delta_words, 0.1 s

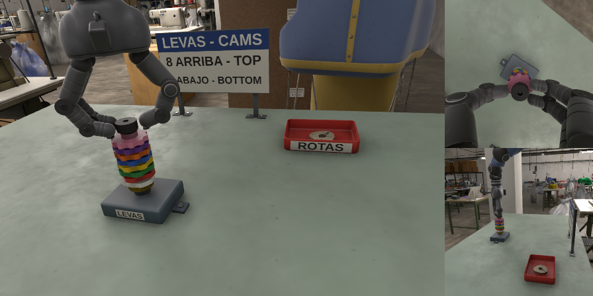R -155 173 421, 0 100 0, -98 0 -20, 33, tips 0 -29 159, 15 27 160, -15 27 160. Camera 315, -4 46 89, 100 8 0

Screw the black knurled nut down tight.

R up 1 tipaway 0 close 1t500500500i500500500m500500500
